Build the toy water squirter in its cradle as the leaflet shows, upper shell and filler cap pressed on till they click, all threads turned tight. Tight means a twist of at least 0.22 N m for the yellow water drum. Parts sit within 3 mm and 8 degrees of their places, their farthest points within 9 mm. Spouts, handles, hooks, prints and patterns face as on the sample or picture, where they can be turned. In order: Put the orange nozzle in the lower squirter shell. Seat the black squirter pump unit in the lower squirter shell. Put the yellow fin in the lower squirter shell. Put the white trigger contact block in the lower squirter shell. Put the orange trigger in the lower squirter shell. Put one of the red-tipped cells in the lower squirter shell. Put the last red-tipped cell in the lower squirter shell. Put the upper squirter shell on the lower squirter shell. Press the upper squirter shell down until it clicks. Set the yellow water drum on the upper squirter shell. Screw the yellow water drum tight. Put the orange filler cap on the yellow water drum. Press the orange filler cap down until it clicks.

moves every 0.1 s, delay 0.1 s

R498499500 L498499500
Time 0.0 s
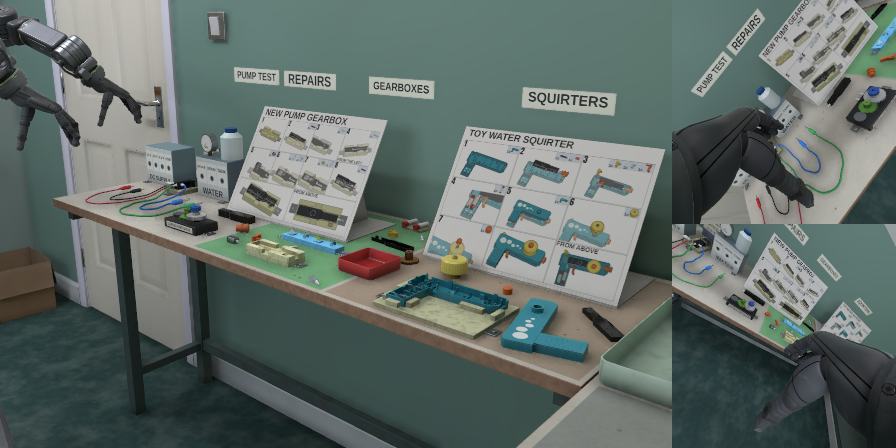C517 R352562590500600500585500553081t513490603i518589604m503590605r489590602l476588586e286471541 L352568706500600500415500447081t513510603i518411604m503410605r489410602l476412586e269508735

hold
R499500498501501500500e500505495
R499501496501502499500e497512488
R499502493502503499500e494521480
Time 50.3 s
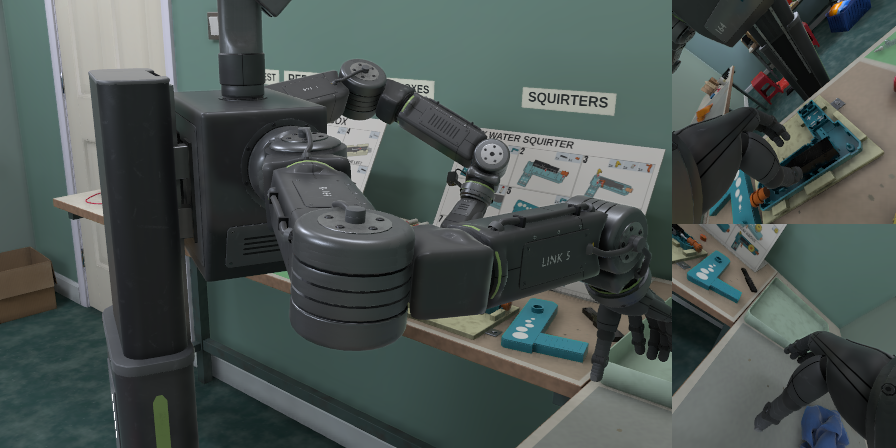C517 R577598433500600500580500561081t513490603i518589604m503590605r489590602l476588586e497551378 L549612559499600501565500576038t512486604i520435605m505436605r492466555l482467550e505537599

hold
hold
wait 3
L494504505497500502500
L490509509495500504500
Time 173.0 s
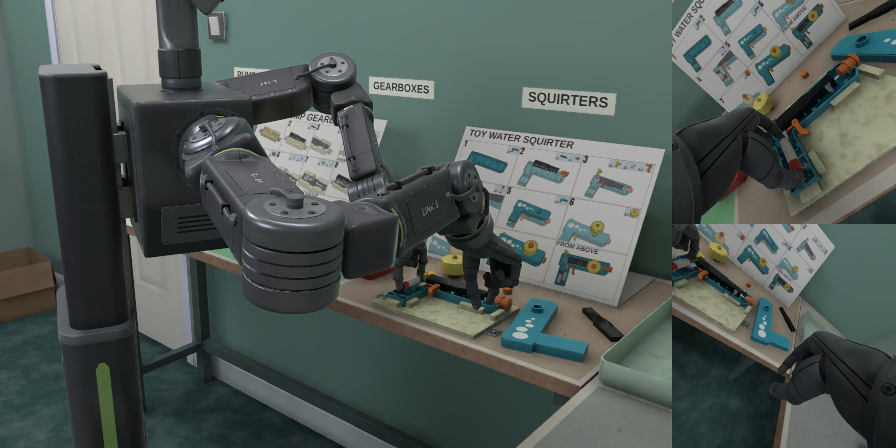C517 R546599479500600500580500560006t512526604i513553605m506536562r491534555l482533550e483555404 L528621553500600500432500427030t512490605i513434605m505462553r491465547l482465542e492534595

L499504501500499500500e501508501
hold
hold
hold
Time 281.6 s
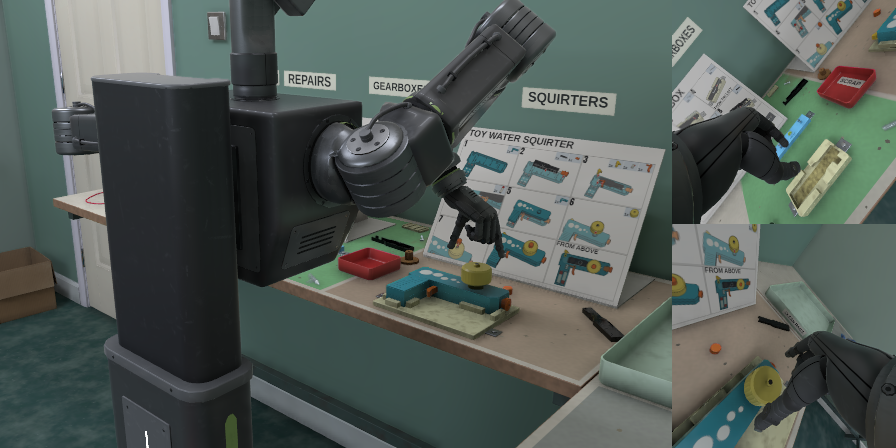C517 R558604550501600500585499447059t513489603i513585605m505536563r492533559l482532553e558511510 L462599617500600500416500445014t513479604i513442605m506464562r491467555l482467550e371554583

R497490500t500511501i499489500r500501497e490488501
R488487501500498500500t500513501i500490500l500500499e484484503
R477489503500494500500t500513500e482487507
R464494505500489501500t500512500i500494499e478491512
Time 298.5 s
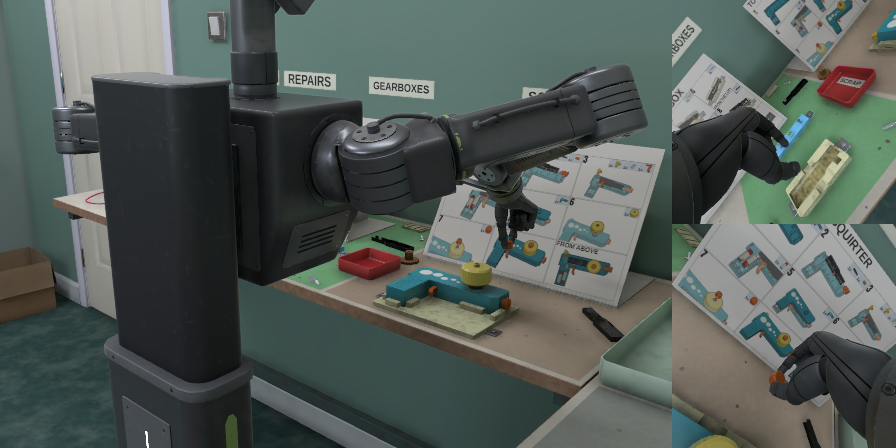C517 R575604565500600501567499574006t512526604i513552605m505538553r492535548l482534544e582532481 L462599617500600500416500445014t513479604i513442605m506464562r491467555l482467550e371554583

R459493461e501493483
R460502462e501498488
R469508471
R481512482
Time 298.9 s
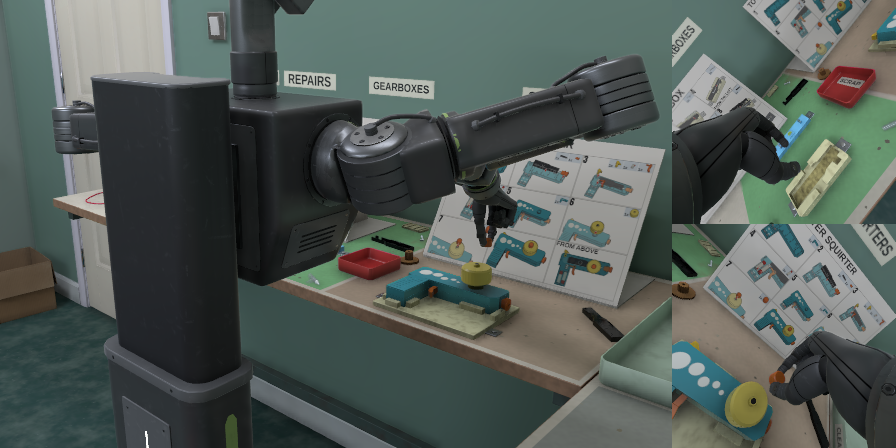C517 R562601552501600501567499574006t512526604i513552605m505538553r491535547l482535543e582528474 L462599617500600500416500445014t513479604i513442605m506464562r491467555l482467550e371554583

R491512491
R497509496
R499506498
hold
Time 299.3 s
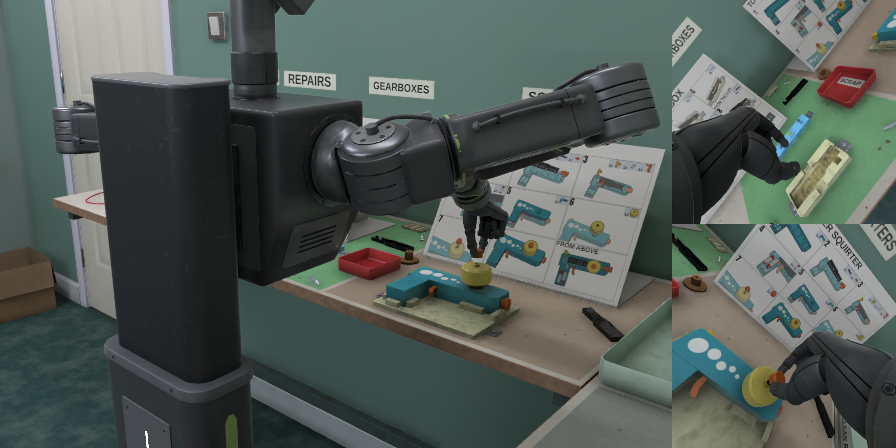C517 R558604549500600501567500574006t512526604i513552605m505538553r491535547l482535543e583530474 L462599617500600500416500445014t513479604i513442605m506464562r491467555l482467550e371554583

hold
hold
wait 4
R500503499
R500506499
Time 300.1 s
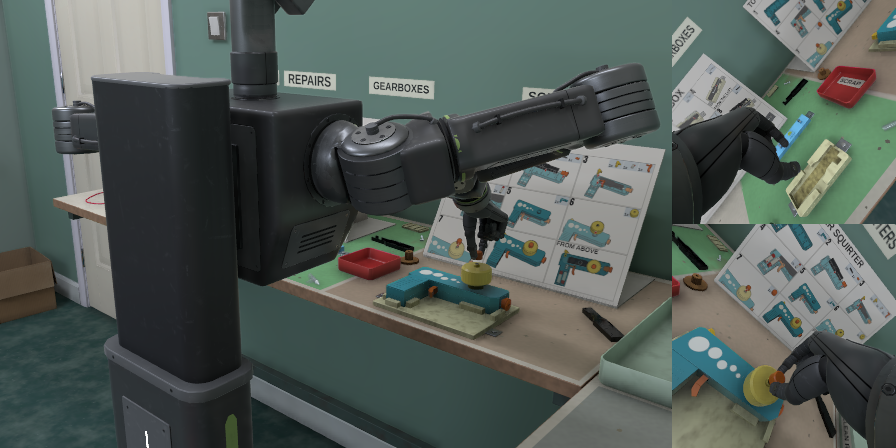C517 R558605549500600500567500574006t512526604i513552605m505538553r491535547l482535543e583531474 L462599617500600500416500445014t513479604i513442605m506464562r491467555l482467550e371554583

R499507499499500500500
R499507499
R500506499
R500505499
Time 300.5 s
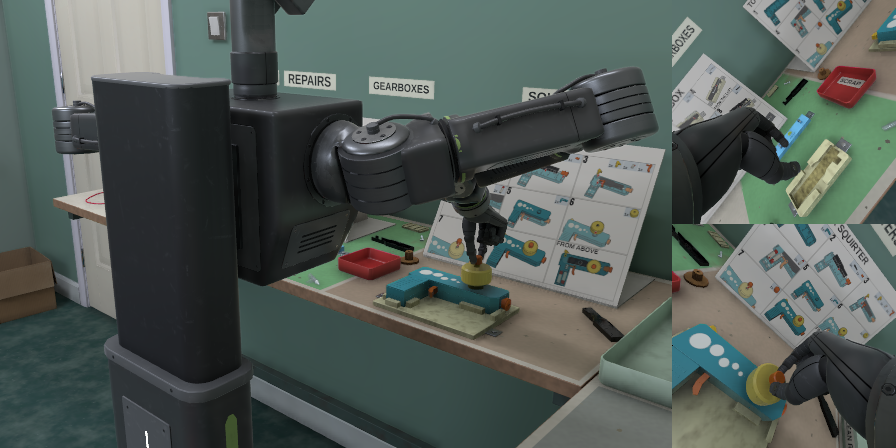C517 R558608549500600499567500574006t512526604i513552605m505538553r491535547l482535543e583532475 L462599617500600500416500445014t513479604i513442605m506464562r491467555l482467550e371554583

R500503499
hold
hold
hold
hold
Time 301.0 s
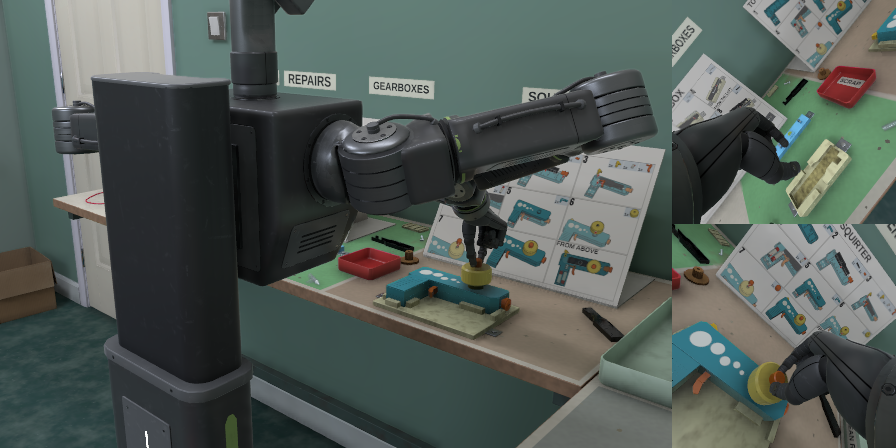C517 R558609549500600499567500574006t512526604i513552605m505538553r491535547l482535543e583533476 L462599617500600500416500445014t513479604i513442605m506464562r491467555l482467550e371554583

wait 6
Rt501506499i501495499
Rt500499500i500499500
Ri500501500
Rt500498500i500502500
Rt500498500i500502500
Rt500497500i500503500
Rt500497500i500504500
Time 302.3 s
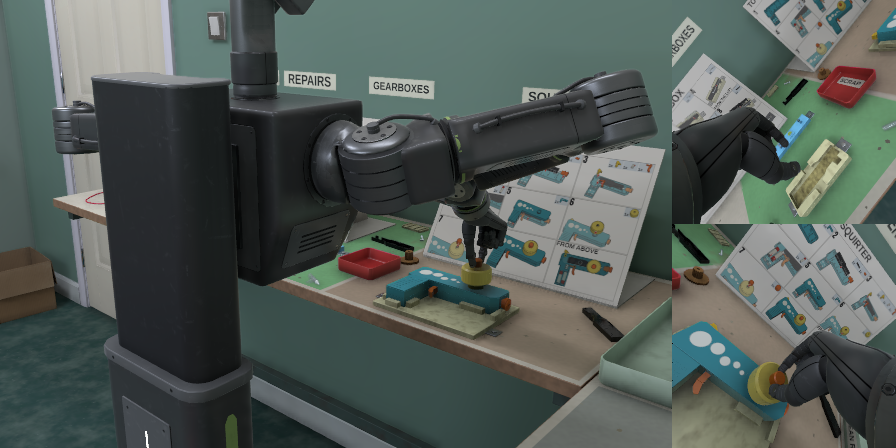C517 R558609549500600499567500574010t512523604i513554605m505538553r491535547l482535543e583533476 L462599617500600500416500445014t513479604i513442605m506464562r491467555l482467550e371554583

Rm500499504r500500501l500499503
Rm500498506r500499505
Rm500499507r500499504l501498503
Rm500500505l501499504
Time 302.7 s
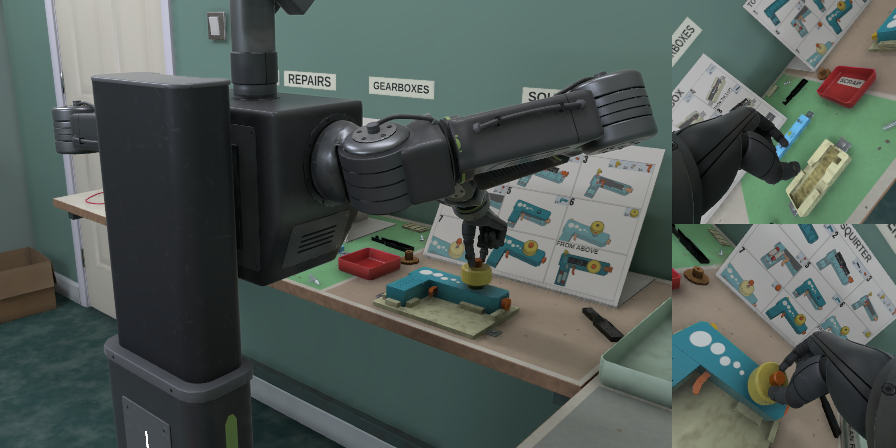C517 R558609549500600499567500574014t512521604i513558605m505536557r491534550l482534546e583533476 L462599617500600500416500445014t513479604i513442605m506464562r491467555l482467550e371554583

Rm500501503r500500502
Rm500500502
Rm500500502r500500502
R499497499r500500502l500500501
R499492499
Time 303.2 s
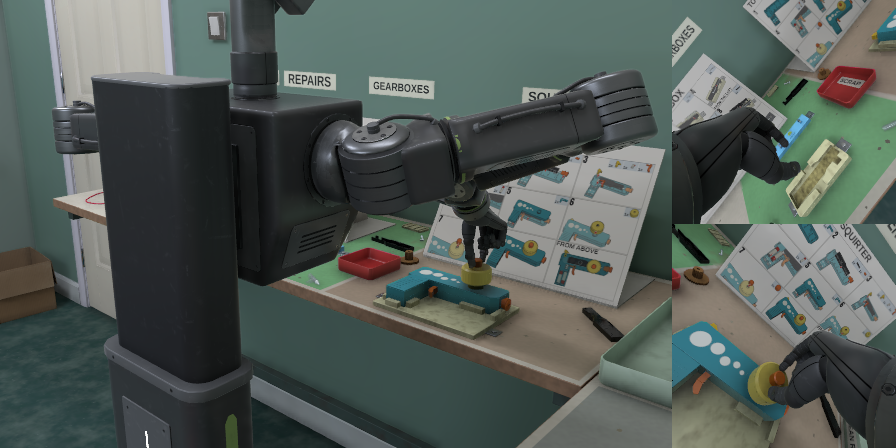C517 R558609549500600499567500574014t512521604i513558605m506536562r491534553l482533549e583533476 L462599617500600500416500445014t513479604i513442605m506464562r491467555l482467550e371554583

R500488499r500500502
R500486499
R500488499e498491498
R500492499
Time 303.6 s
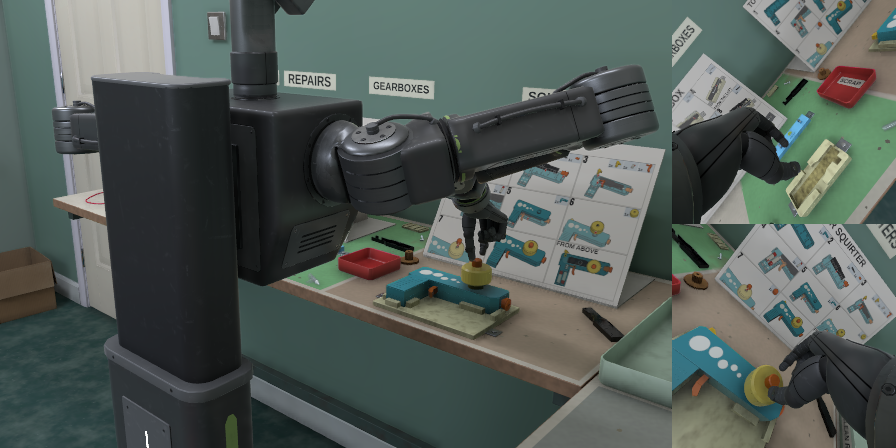C517 R558604549500600499567500574014t512521604i513558605m506536562r492534555l482533550e583530474 L462599617500600500416500445014t513479604i513442605m506464562r491467555l482467550e371554583

R500495499
hold
hold
hold
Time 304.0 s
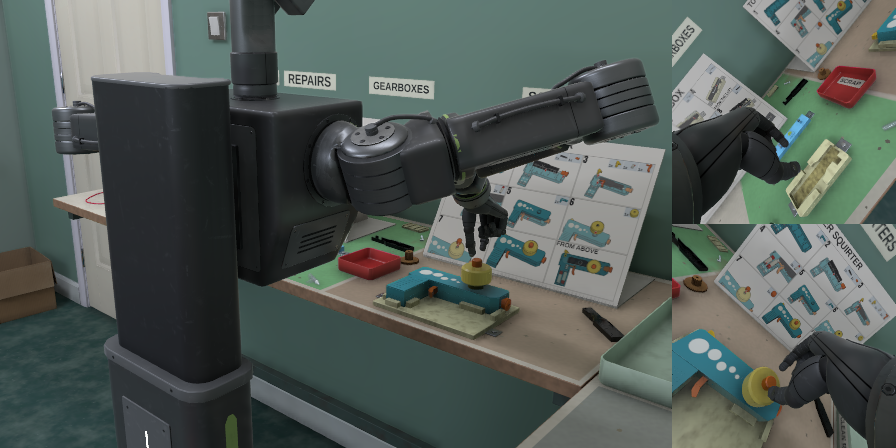C517 R558603549500600499567500574014t512521604i513558605m506536562r492534555l482533550e582529474 L462599617500600500416500445014t513479604i513442605m506464562r491467555l482467550e371554583

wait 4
Rt504501500i500503500m500500501
Rt524513498i500517500m499501512r500499506l500500501
Rt540529487i502539493m497525538r499506527l500499511
Rt540545473i506550484m496569537r495539545l494518534
Rt519551463i509543479m499586514r494577528l484554532
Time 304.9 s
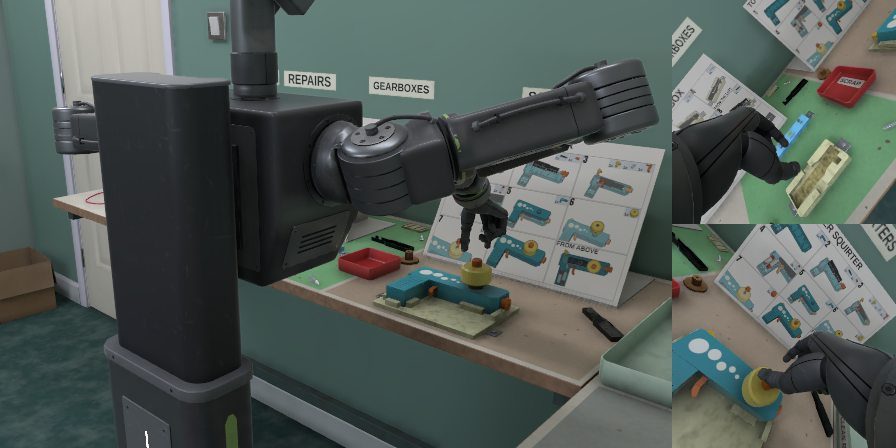C517 R558603549500600499567500574015t543537600i514584604m504544589r491534572l482531556e582529474 L462599617500600500416500445014t513479604i513442605m506464562r491467555l482467550e371554583

Rt496543466i507522486m501567490r495578503l482566513
Rt488526480i504509492l487554490
Rt495509492i500500501m501506495r500515492l495523487
Rt498497503i496484512m500483510r500497502l500506495
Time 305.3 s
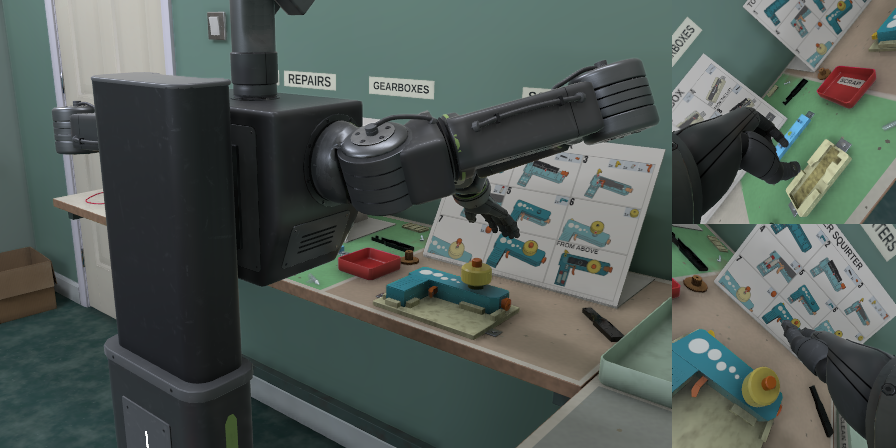C517 R558603549500600499567500574022t550585563i522616586m504623591r485615588l465598577e582529474 L462599617500600500416500445014t513479604i513442605m506464562r491467555l482467550e371554583

Rt496483510i492456522m499443512r502462514l503484510
Rt486471511i493434517m501419485r505428496l511449508
Rt476462503i497444507m502434462r506428466l515437486
Rt476467496i500466499m503467461r504455458l512451466
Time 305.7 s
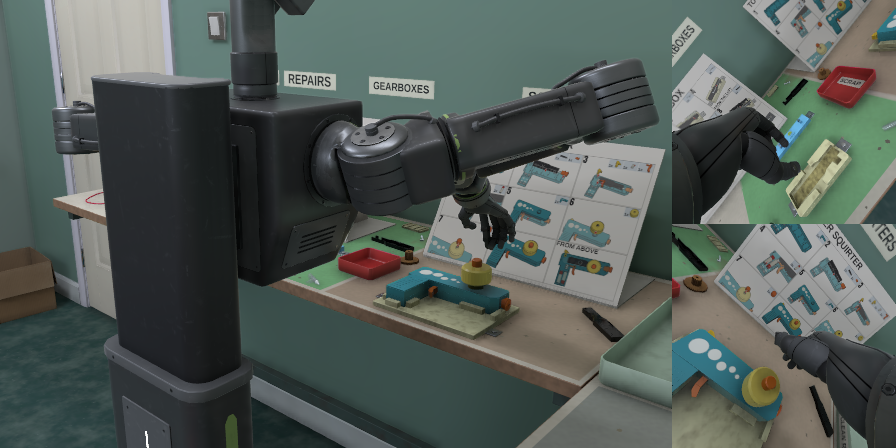C517 R558603549500600499567500574000t541567573i513566608m503553595r490561597l472567588e582529474 L462599617500600500416500445014t513479604i513442605m506464562r491467555l482467550e371554583

Rt482477496m501493479l508480467
Rt491489497i500495499m500499493l503497483
Ri500497499r500500495l501500494
R500502499t497498498i500497499
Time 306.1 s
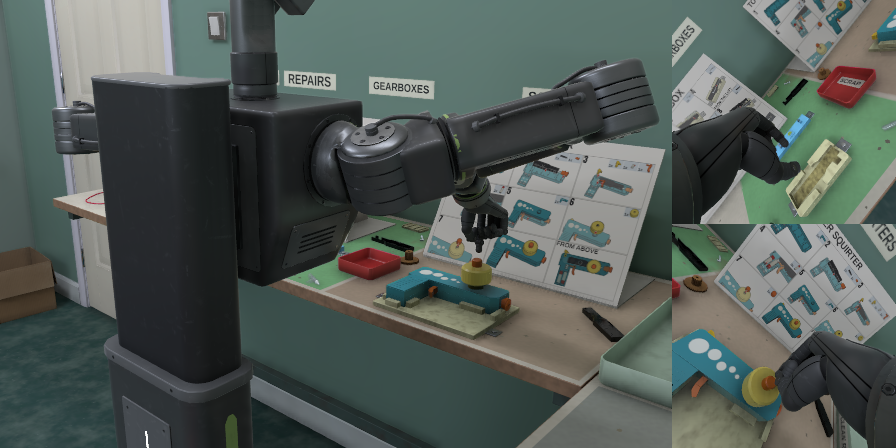C517 R558603549500600499567500574000t520539569i514544606m505537563r492533559l481533551e582529474 L462599617500600500416500445014t513479604i513442605m506464562r491467555l482467550e371554583

R501506498501500500500i501497499
R501509498
R501510498r500500499
R500509498i500499500
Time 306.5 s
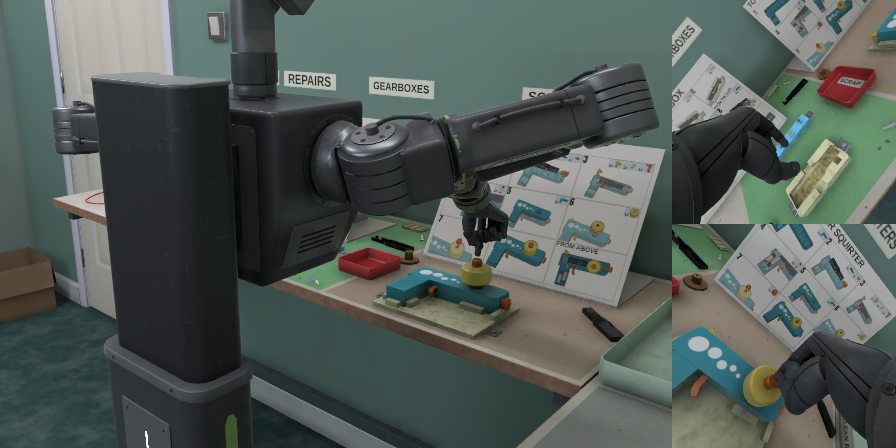C517 R558605549500600500567500574000t517537567i515541605m505537563r492533556l481533550e583531474 L462599617500600500416500445014t513479604i513442605m506464562r491467555l482467550e371554583

R500508499i499501500
R500510498i499501500
R500512498
R500512498i500501500
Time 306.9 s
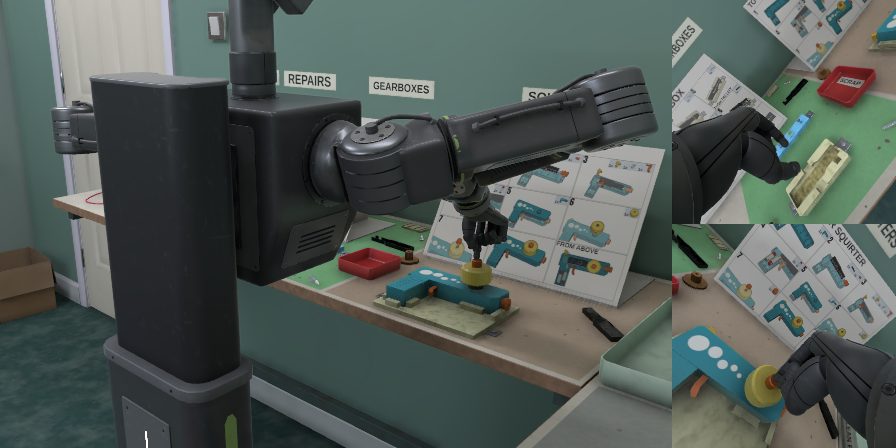C517 R559607549500600501567499574000t517537567i515538604m505537563r492533555l482533550e583532475 L462599617500600500416500445014t513479604i513442605m506464562r491467555l482467550e371554583

Ri499503501
R499512497i499504502
Ri499505502
Ri499506502
hold
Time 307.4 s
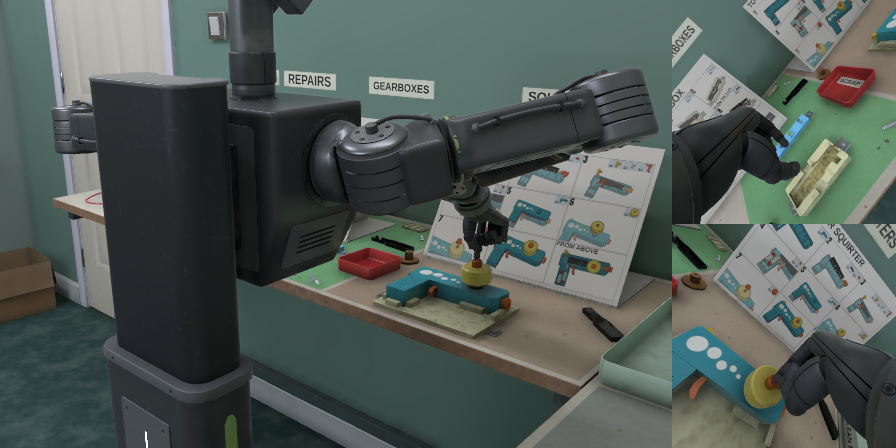C517 R559607550501600502567498574000t517537567i515538604m505537563r492533555l482533550e583532474 L462599617500600500416500445014t513479604i513442605m506464562r491467555l482467550e371554583

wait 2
R499508497i499506502
R499504497
R500500498i499506502
R500496498i499506502e499494500
R499493499i499506502
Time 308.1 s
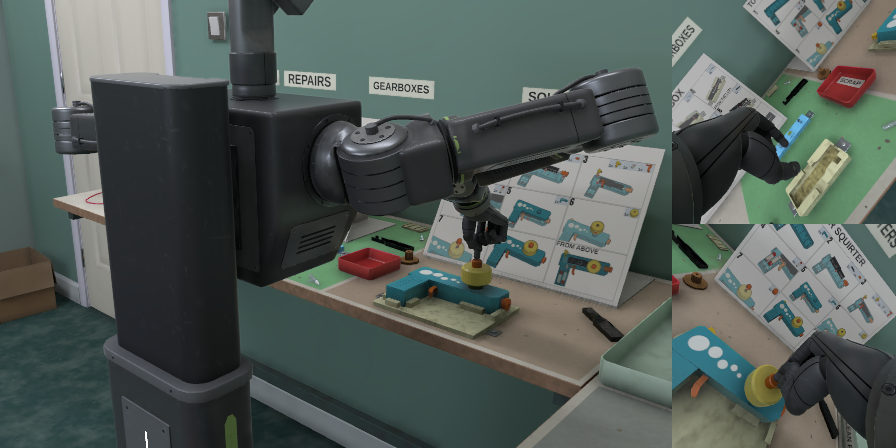C517 R558606549500600501567499574000t517537567i515539604m505537563r492533555l482533550e583532474 L462599617500600500416500445014t513479604i513442605m506464562r491467555l482467550e371554583

R498490499
R498491499i500498499
R499494499i501496499
hold
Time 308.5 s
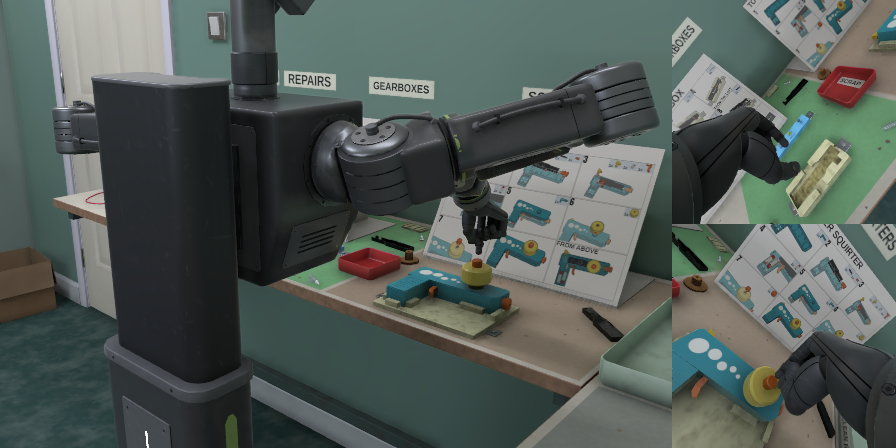C517 R558604549500600500567500574000t517537567i514544606m505537563r492533555l482533550e583530474 L462599617500600500416500445014t513479604i513442605m506464562r491467555l482467550e371554583

hold
hold
Ri500499500
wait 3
R500491499
R500482499
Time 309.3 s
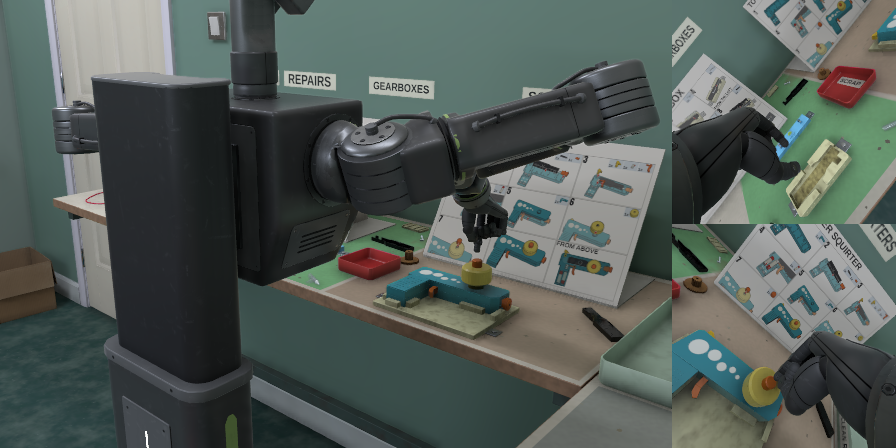C517 R558603549500600500567500574000t517537567i515540605m505537563r492533555l482533550e583530474 L462599617500600500416500445014t513479604i513442605m506464562r491467555l482467550e371554583

R500471499
R500466499e495481491
R500468499
R499474499
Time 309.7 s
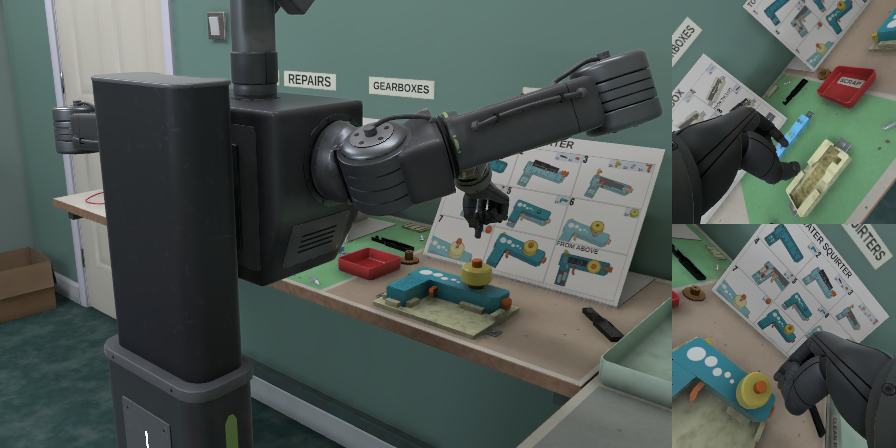C517 R558595549500600500567500574000t517537567i515540605m505537563r492533555l482533550e582525471 L462599617500600500416500445014t513479604i513442605m506464562r491467555l482467550e371554583

R500485499
R500493499
hold
hold
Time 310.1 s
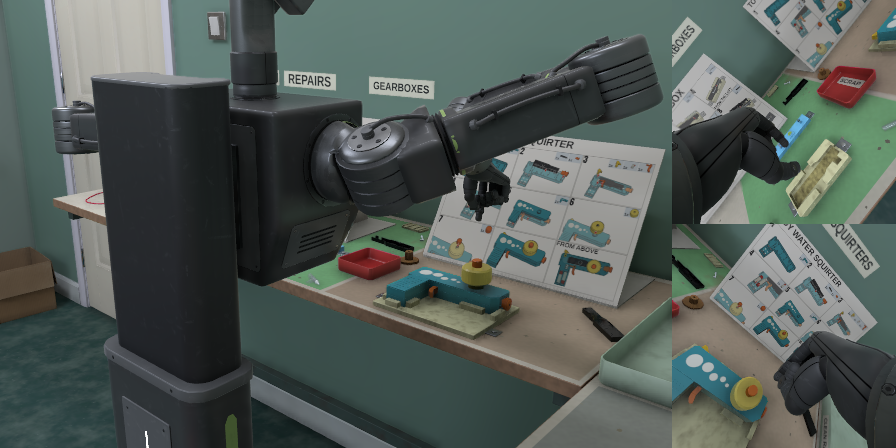C517 R558588550500600500567500574000t517537567i515540605m505537563r492533555l482533550e581522470 L462599617500600500416500445014t513479604i513442605m506464562r491467555l482467550e371554583

hold
hold
hold
hold
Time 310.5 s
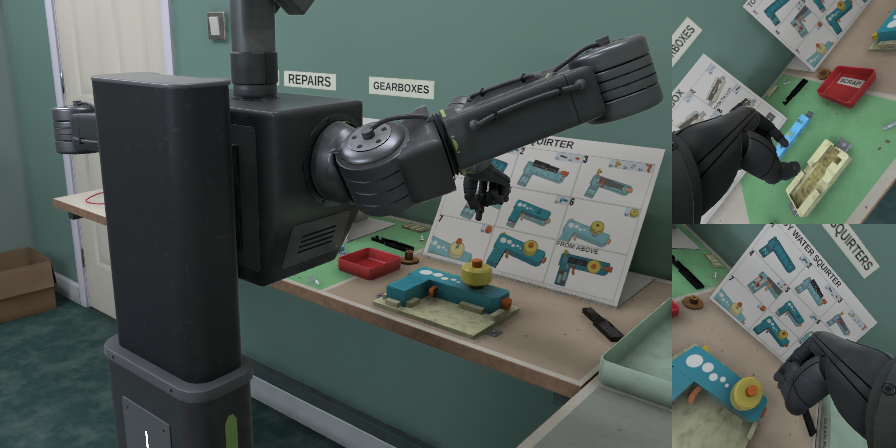C517 R558588550500600500567500574000t517537567i515540605m505537563r492533555l482533550e581522470 L462599617500600500416500445014t513479604i513442605m506464562r491467555l482467550e371554583

hold
hold
hold
hold
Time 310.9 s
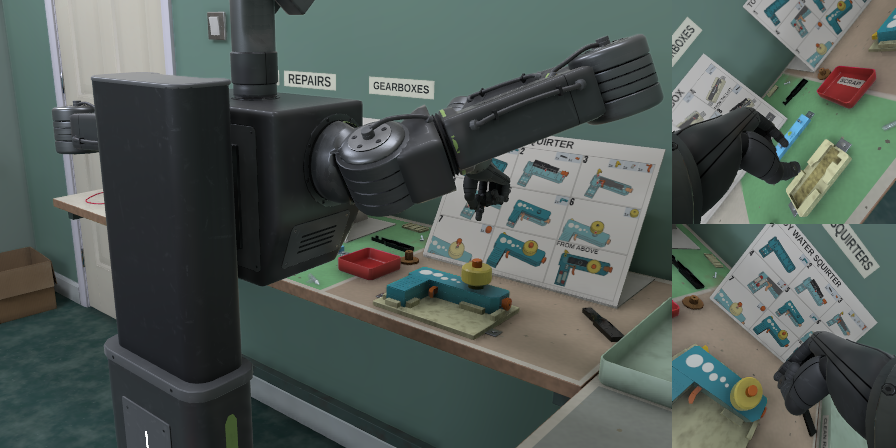C517 R558588550500600500567500574000t517537567i515540605m505537563r492533555l482533550e581522470 L462599617500600500416500445014t513479604i513442605m506464562r491467555l482467550e371554583

done
